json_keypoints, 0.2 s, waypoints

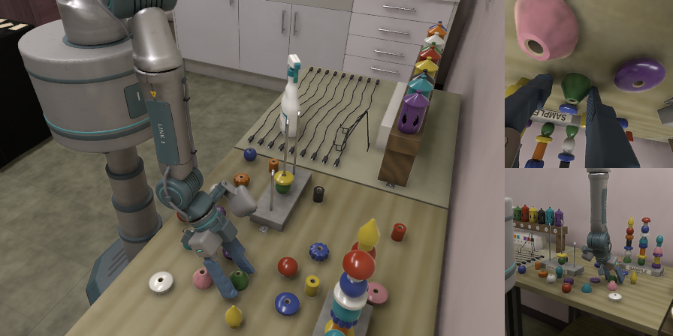R 578 -230 20, 57 5 -82, -2 100 4, 58. Base. Camera 829 -688 731, -36 69 -62, 89 46 0
{"arm": {"points": [509.4, -235.2, 118.2, 578.7, -268.5, 18.2, 577.0, -190.6, 21.5]}, "base": [0.0, 0.0, 0.000]}

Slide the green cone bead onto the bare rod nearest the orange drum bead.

{"arm": {"points": [508.4, -234.8, 118.5, 578.3, -268.4, 18.9, 576.6, -190.5, 22.0]}, "base": [0.2, -0.2, 0.000]}
